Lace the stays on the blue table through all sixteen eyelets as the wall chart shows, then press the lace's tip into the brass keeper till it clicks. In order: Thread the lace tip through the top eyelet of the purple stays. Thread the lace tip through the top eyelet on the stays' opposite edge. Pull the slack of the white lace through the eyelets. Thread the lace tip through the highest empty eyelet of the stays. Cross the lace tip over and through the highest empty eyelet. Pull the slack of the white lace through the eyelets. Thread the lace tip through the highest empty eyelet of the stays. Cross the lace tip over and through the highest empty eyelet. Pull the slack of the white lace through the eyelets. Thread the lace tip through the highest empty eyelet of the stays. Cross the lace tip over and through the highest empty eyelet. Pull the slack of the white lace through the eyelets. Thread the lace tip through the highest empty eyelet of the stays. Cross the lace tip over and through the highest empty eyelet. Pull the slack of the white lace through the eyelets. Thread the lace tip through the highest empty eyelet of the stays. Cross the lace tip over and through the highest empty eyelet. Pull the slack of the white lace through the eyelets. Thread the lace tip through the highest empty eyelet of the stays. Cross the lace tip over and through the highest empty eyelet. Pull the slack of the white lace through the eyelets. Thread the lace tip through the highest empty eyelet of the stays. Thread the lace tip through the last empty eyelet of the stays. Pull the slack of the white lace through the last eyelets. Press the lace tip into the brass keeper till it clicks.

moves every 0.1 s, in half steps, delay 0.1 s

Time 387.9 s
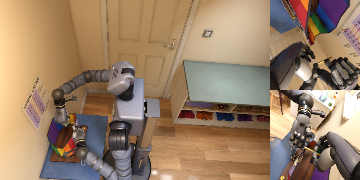C552 R413800407515598509499509400000t518537606i520552608m506544567r490541560l479540554e435779493 L421800406463457582509410457006t518468606i518438608m507457574r490460566l479461560e511817320

L495488519
L495490516
L495494509500498500500
R500500500
L500500500500500500500
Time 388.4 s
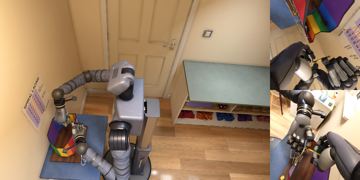C552 R413800407515598509499509400000t518537606i520552608m506544567r490541560l479540554e435779493 L420798410460459582504410457006t518468606i518438608m507457574r490460566l479461560e508819323

Lt500496500i500504500
Lt500495500i500505500
Li501505500
Li501505500
Lt500504500i501505500
